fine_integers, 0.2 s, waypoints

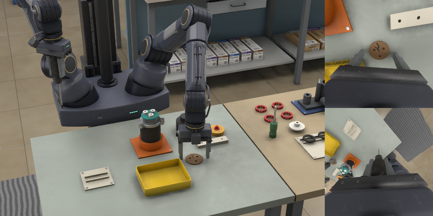R 338 -233 326, 0 0 -100, -67 -74 0, 29. L 545 188 23, 0 -1 -100, 24 97 -1, 84. Base. Camera 1968 -352 1146, -82 24 -52, 30 95 -2
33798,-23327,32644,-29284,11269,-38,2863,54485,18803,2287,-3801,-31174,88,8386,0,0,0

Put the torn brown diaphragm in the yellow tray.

33784,-23324,32654,-29331,11194,-48,1860,54523,18817,1352,-3785,-31195,87,8386,-9,-4,1
